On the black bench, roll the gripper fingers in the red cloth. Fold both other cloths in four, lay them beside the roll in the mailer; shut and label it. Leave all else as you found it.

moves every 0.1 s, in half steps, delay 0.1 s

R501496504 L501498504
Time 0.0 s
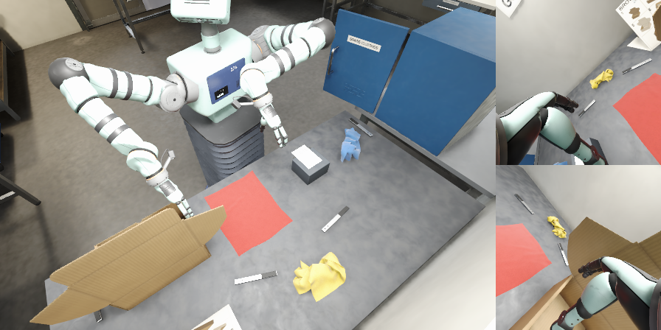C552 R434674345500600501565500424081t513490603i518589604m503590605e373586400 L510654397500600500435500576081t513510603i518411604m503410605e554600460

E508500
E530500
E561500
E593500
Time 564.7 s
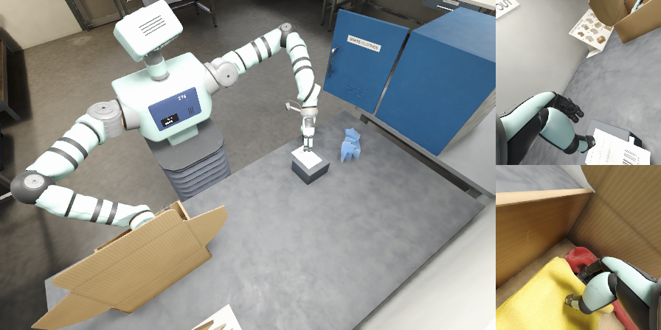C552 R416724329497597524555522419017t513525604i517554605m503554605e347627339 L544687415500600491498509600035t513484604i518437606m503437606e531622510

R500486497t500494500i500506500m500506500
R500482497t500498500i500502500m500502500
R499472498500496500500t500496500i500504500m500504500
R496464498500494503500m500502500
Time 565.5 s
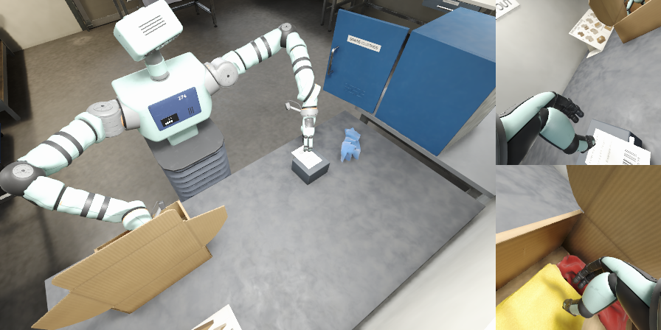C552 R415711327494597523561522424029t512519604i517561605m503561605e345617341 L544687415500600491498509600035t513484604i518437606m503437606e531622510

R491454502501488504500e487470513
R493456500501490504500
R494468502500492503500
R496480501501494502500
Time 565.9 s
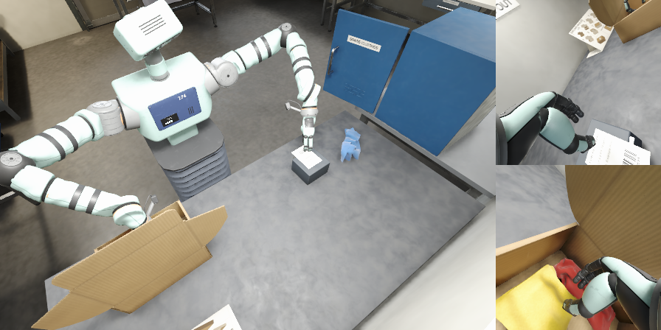C552 R413702327489597522567523429030t512519604i517561605m503561605e342611344 L544687415500600491498509600035t513484604i518437606m503437606e531623510

R497488500
hold
hold
R498504501497502500500
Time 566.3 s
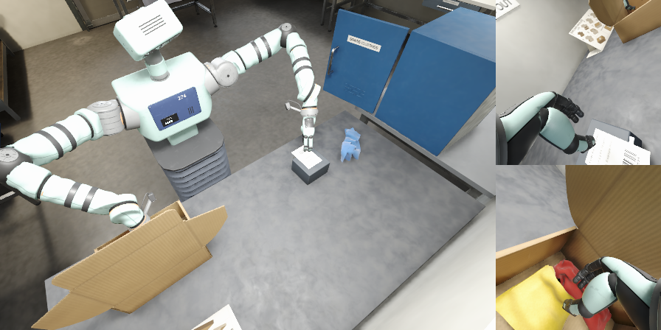C552 R413700327488597522568524431030t512519604i517561605m503561605e341611344 L544687415500600491498509600035t513484604i518437606m503437606e531623510

R500508503496504498500
R502516503494506495500
R506524501491508492500
R506528501490510490500
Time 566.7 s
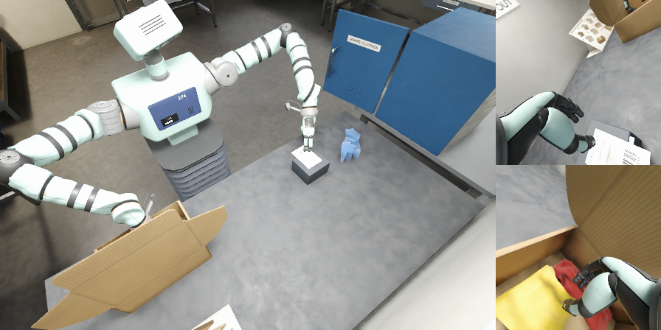C552 R414704327491598519566520427030t512519604i517561605m503561605e342614343 L544687415500600491498509600035t513484604i518437606m503437606e531622510

R504530502489512489500
R507530502489512489500
R507530502489510489500
R505530504490510490500
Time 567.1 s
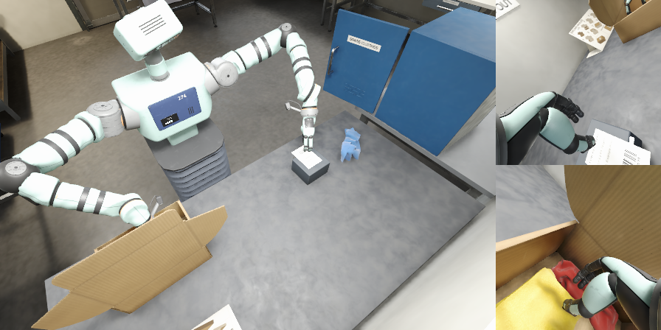C552 R416711327500599511560509421030t512518604i517561605m503561605e342622341 L544687415500600491498509600035t513484604i518437606m503437606e531622510

R504526502493510490500
R503522500495506494500
R501518502
R500514503
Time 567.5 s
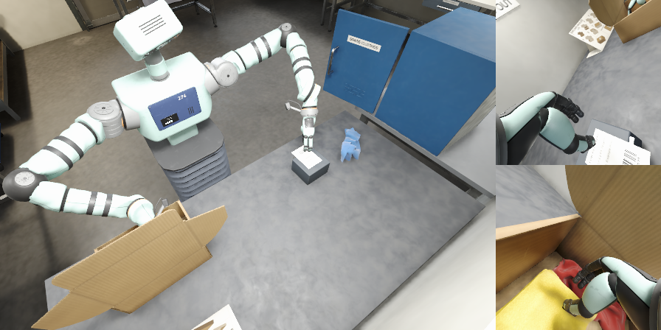C552 R418717327506600506556502417030t512518604i517561605m503561605e342628340 L544687415500600491498509600035t513484604i518437606m503437606e531622510

R498514501
R499514498
R500514500
R498514501
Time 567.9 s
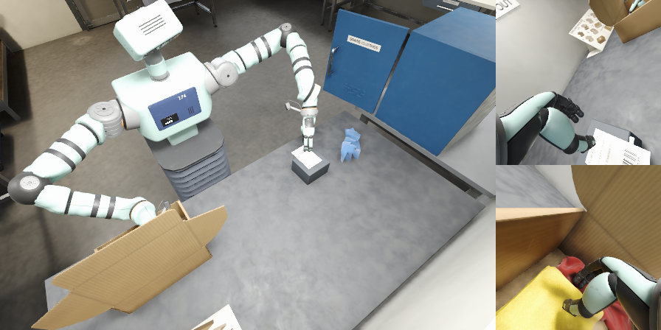C552 R418721327506600506556502417030t512518604i517561605m503561605e343631339 L544687415500600491498509600035t513484604i518437606m503437606e531622510

R498512501e508506497
R498508501e510504497
R500504500
hold
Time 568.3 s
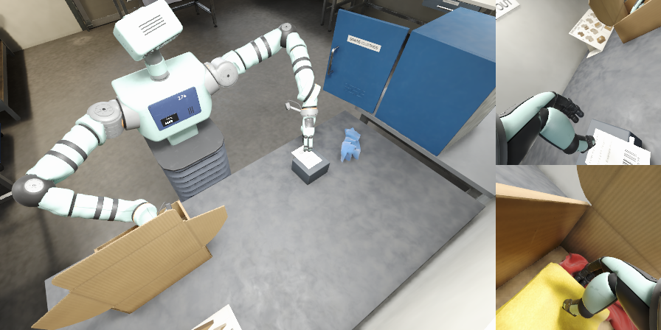C552 R418723327506600506556502417030t512518604i517561605m503560605e345632339 L544687415500600491498509600035t513484604i518437606m503437606e531623510

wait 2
Rt500502500i500499500
R497498502t501506499i500497499m500499500
Rt500501500i500499500m500500501
Rt500504500i500497500m500499500
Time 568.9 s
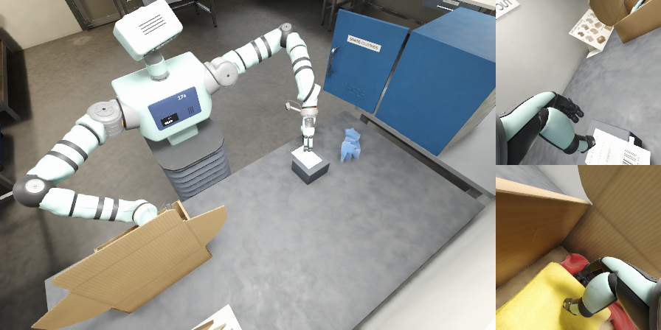C552 R418724327506600506556502417026t513521604i517559605m503560605e345632339 L544687415500600491498509600035t513484604i518437606m503437606e531623510

Rt500500501i500500501m500498500
Rm500499500
Rt500504499i500497499m500497499
Rt500501500i500499500m500500501
Rt500505499i500496499m500499500
R497498502t500500501i500499500m500499500
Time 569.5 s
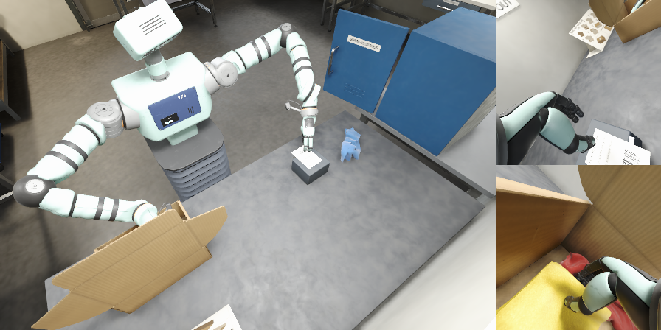C552 R418724327506600506556502417021t513524604i517557605m503558605e345632339 L544687415500600491498509600035t513484604i518437606m503437606e531623510

Rt500501500
Rt500504499i500498500m500497500
R498498501t500502500i500497500m500495500
hold
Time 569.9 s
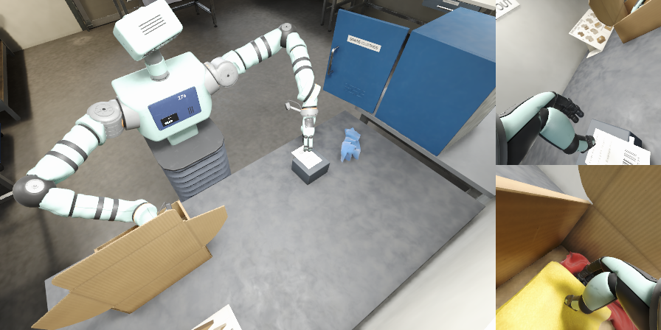C552 R418724327506600506556502417016t513527604i517555605m503556605e344632339 L544687415500600491498509600035t513484604i518437606m503437606e531623510

Rt500501500i501500500m500500499
R497498502t500506498i500497499m500499499
Rt500502500i500497500m500497500
R498498501t500501499i500499500m500499500
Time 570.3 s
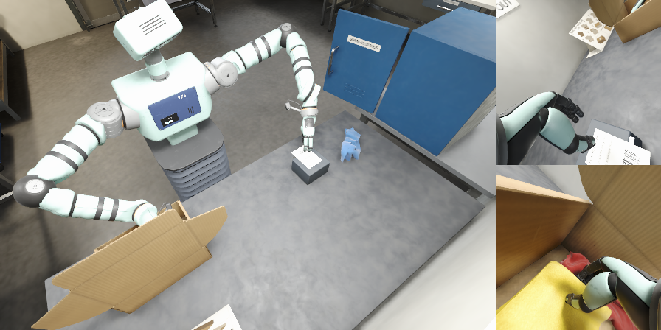C552 R417724327506600506556502417011t513530604i518552604m504553604e344632339 L544687415500600491498509600035t513484604i518437606m503437606e531623510

R498498501t500498501i500501501m500500501
hold
Rt500503500i500498500m500499500
Rt501508498i500495498m500497499
Rt501509497i500494498m500496499
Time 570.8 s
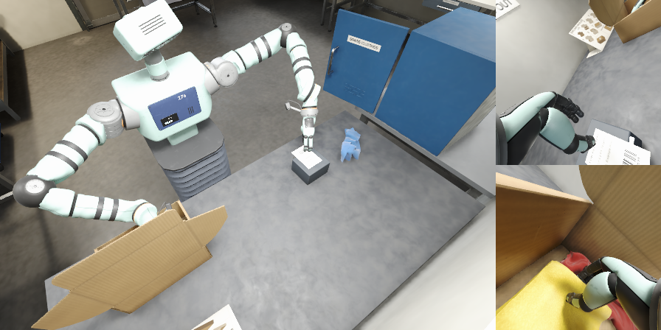C552 R417724327506600506556502417007t513531604i518550605m504551605e344633339 L544687415500600491498509600035t513484604i518437606m503437606e531623510

Rt500498500i500501500m500501500
Rt500499500i500500501m500501500
Rt500504499i500497500m500499500
Ri500496499
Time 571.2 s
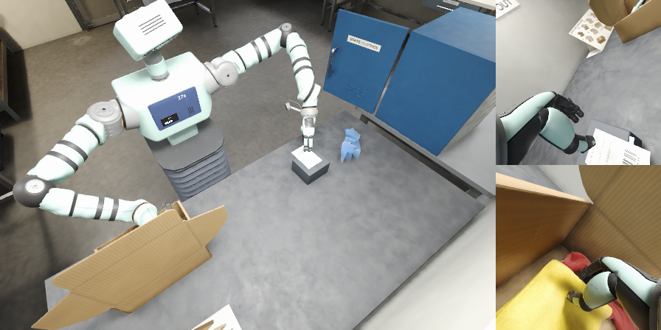C552 R417724327506600506556502417005t513533603i518549605m503551605e344633339 L544687415500600491498509600035t513484604i518437606m503437606e531623510

R498498501
R497500502t500505499i500497499m500498500
hold
Rm500498499
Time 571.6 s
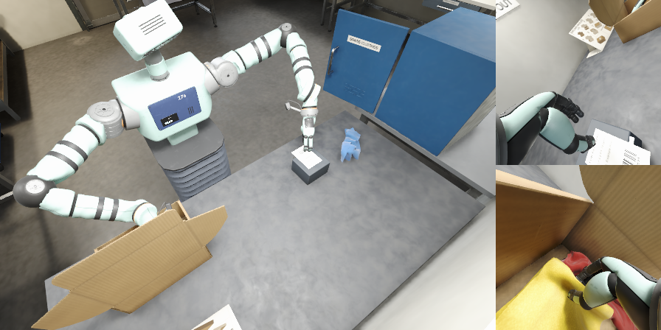C552 R417724328506600506556502417001t513535603i517548605m503549604e344633339 L544687415500600491498509600035t513484604i518437606m503437606e531623510

R498498501t500505498i499496499
Ri499495499m500498499
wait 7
R497494502
R498490504501500502500
R498484504504500505500
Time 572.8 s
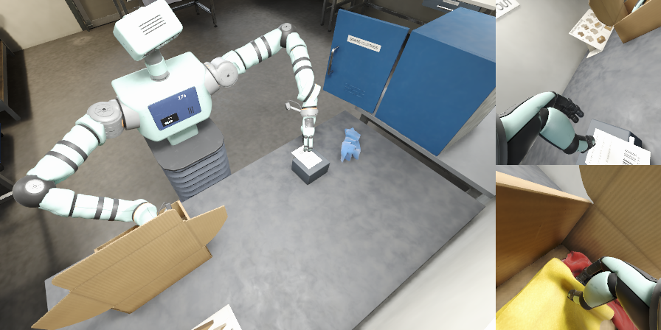C552 R417724328506600506556502417002t513534603i517548605m503549604e344633339 L544687415500600491498509600035t513484604i518437606m503437606e531623510

R495480504505500506500
R494478505506500505500
R495476506506500505500
R495474506505500506500
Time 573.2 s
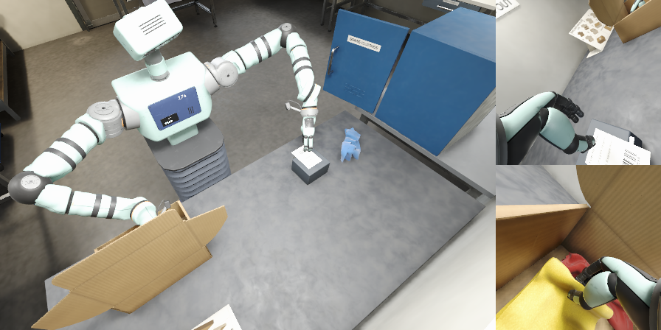C552 R416719329501599511556508418002t513534603i517548605m503549604e344627339 L544687415500600491498509600035t513484604i518437606m503437606e531623510

R490472507505500506500
R490472510506498505500
R490472513506498505500
R487472513505500506500
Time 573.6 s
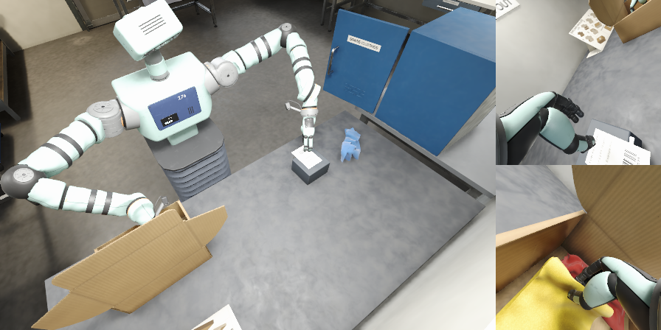C552 R415714331497599515556514419002t513534603i517547605m503549604e343622341 L544687415500600491498509600035t513484604i518437606m503437606e531623510

R487470513505500506500
R490470513505500506500e498472507
R490470513505500506500e500474507
R488470514505500506500e499476508
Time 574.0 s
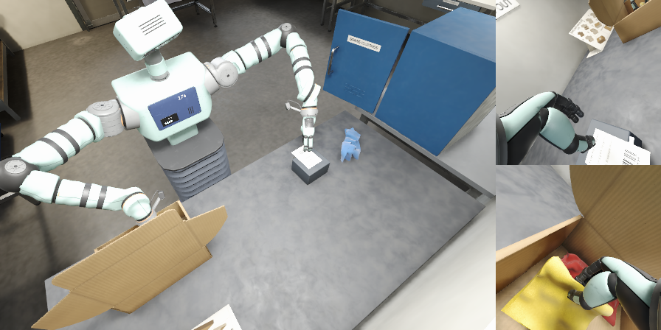C552 R412708334492598518555520419002t513534603i517547605m503549604e342616342 L544687415500600491498509600035t513484604i518437606m503437606e531623510

R490470513506500505500
R489470511505500504500
R489470511504500505500
R490470510502500506500
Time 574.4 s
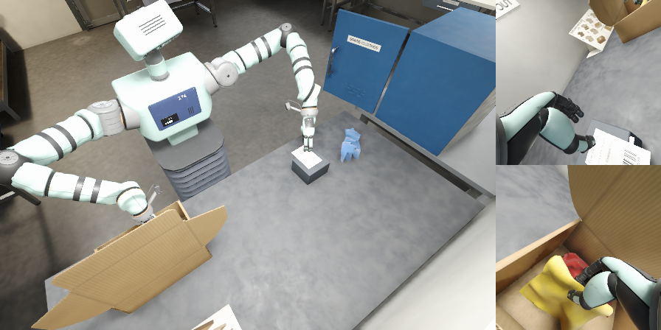C552 R410701336489597522555524420002t513534603i517547605m503549604e340612345 L544687415500600491498509600035t513484604i518437606m503437606e531623510

R491470512501498504500
R491468512502498503500
R492468509502500503500
R492470509501500504500
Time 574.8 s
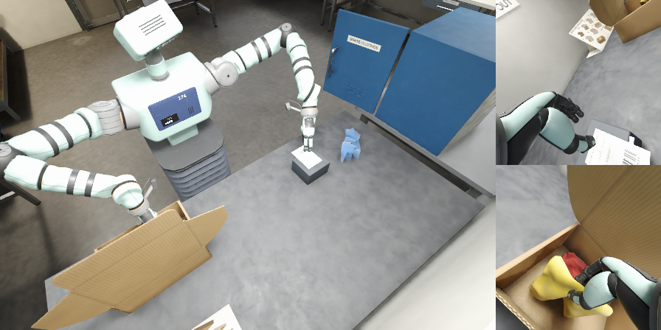C552 R408696338486596523554527420002t513534603i517547605m503549604e338609347 L544687415500600491498509600035t513484604i518437606m503437606e531623510

R492472509501500504500
R493478508502500503500
R494486505
R497492502
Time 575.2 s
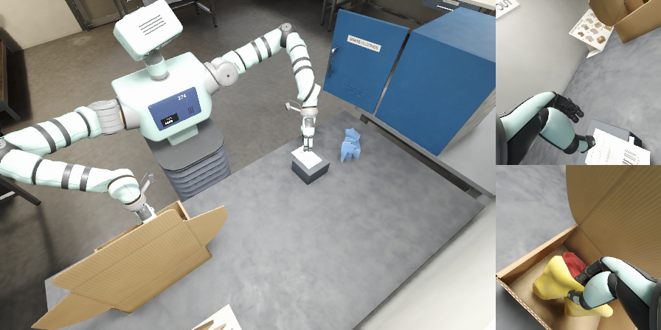C552 R407691340484596524554529421002t513534603i517547605m503549604e335606349 L544687415500600491498509600035t513484604i518437606m503437606e531623510

hold
hold
hold
hold
